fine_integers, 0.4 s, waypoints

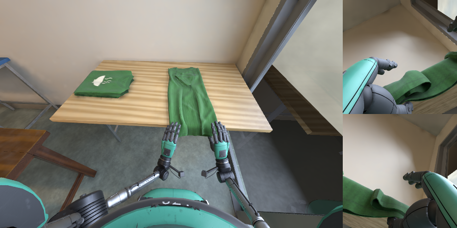R 441 -187 787, 97 24 -8, 8 2 100, 81, tips 17 26 125, 23 121 117, 4 124 122, -14 121 116, -31 110 98. L 439 -10 767, 95 -30 -8, -7 3 -100, 80, tips 18 -26 125, 22 -117 119, 4 -124 122, -14 -121 116, -31 -110 98. Base. Head 3 46. Camera 118 4 1327, 63 4 -78, 5 -100 0
44058,-18740,78667,11332,14527,13369,8093,1749,2618,12472,2292,12050,11721,359,12370,12189,-1385,12095,11628,-3097,11040,9825,43947,-965,76697,-10851,15034,-13795,7972,1815,-2554,12458,2224,-11698,11916,383,-12354,12182,-1409,-12088,11636,-3132,-11028,9836,0,0,0,507,7981

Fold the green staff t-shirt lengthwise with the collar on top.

43636,-18715,80825,11328,14521,13379,8136,1774,2640,12442,2275,11979,11718,366,12389,12181,-1379,12092,11633,-3137,11069,9777,42472,-979,79591,-10848,15034,-13799,8016,1797,-2544,12458,2226,-11989,11730,388,-12364,12179,-1441,-12062,11575,-3172,-11114,9699,-1,-1,0,501,7982
